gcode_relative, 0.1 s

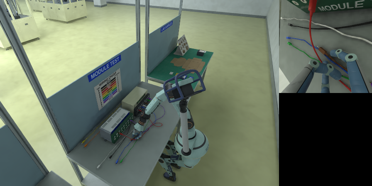R 372 308 27, 20 56 -80, -28 -75 -60, 33, tips 0 28 103, 20 11 147, -20 11 147. Base. Camera -198 1156 1350, 40 -68 -61, -87 -50 -1

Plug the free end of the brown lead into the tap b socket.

G91 G1 X1.2 Y3.6 Z-0.5 A-0.1 B0.0 C0.7 S33.1
